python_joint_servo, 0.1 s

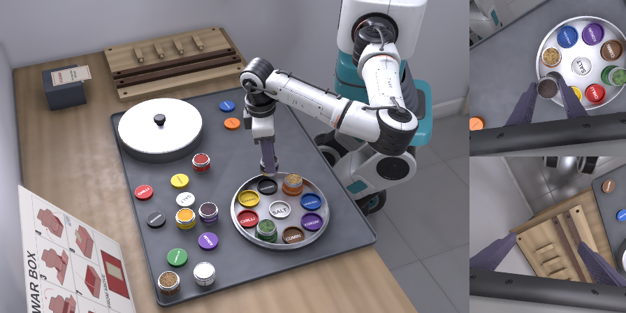R joints 124 17 -107 68 -58 97 -132, 514 -106 254, 0 0 -100, 0 100 0, 128. L joints 89 104 -79 118 99 -106 28, 251 482 93, -14 -4 -99, -22 97 -1, 45. Torso joints 273. Base. Camera 100 1378 983, 19 -69 -69, -97 -25 -1
right.servo_j([2.168, 0.302, -1.862, 1.185, -1.012, 1.699, -2.307])
right.gripper.move(0.128)
left.servo_j([1.559, 1.813, -1.385, 2.057, 1.732, -1.846, 0.491])
left.gripper.move(0.045)
torso.move(0.273)
base.move(0.000, 0.000, 0.000)

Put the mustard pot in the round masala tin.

left.servo_j([1.547, 1.828, -1.390, 2.031, 1.707, -1.834, 0.445])
left.gripper.move(0.035)
